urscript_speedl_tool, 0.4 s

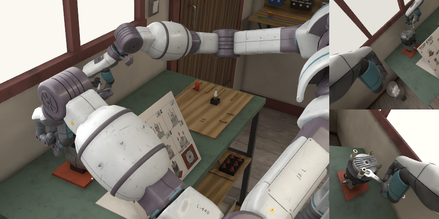R -229 775 1389, -4 100 8, -99 -3 -11, 0, tips 25 44 134, 27 70 135, 9 54 87. L -245 638 852, 0 100 0, 67 0 -74, 0, tips 29 -55 100, 26 -61 154, 8 -55 93. Base. Camera 1038, 2 51 86, 100 -3 0

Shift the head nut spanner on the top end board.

speedl(in_tool([0.006, -0.001, 0.000, 0.00, 0.00, 0.00]), a=5) # right
rq_move(255) # right
set_thumb([0.000, 0.000, 0.000]) # right
set_index([0.000, 0.000, 0.000]) # right
set_middle([0.000, 0.000, 0.000]) # right
speedl(in_tool([0.000, 0.000, 0.000, 0.00, 0.00, 0.00]), a=5) # left
rq_move(255) # left
set_thumb([0.000, 0.000, 0.000]) # left
set_index([0.000, 0.000, 0.000]) # left
set_middle([0.000, 0.000, 0.000]) # left
set_base([0.000, 0.000, 0.000])
